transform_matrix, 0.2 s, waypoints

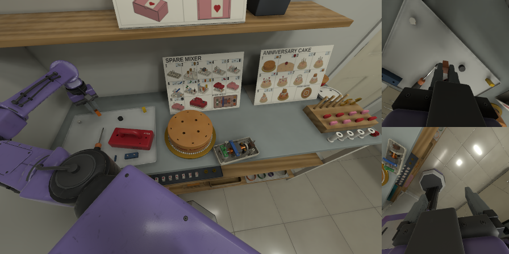R 341 -319 375, 0 0 -100, 0 -100 0, 94. L 265 692 108, -1 2 -100, 95 -32 -1, 15. Base. Head 31 55. Camera 112 37 625, 49 29 -82, 52 -86 0
right matrix: 1.000 0.000 0.000 0.341 0.000 -1.000 -0.001 -0.319 0.000 0.001 -1.000 0.375; gripper: 0.094
left matrix: 0.318 0.948 -0.006 0.265 0.948 -0.318 0.017 0.692 0.014 -0.011 -1.000 0.108; gripper: 0.015
base: 0.000 0.000 0.000
head: 0.541 0.962

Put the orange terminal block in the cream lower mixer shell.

right matrix: 1.000 -0.001 0.000 0.341 -0.001 -1.000 0.000 -0.319 0.000 0.000 -1.000 0.375
left matrix: 0.462 0.887 -0.007 0.284 0.887 -0.462 0.006 0.627 0.002 -0.009 -1.000 0.119; gripper: 0.012
head: 0.539 0.962
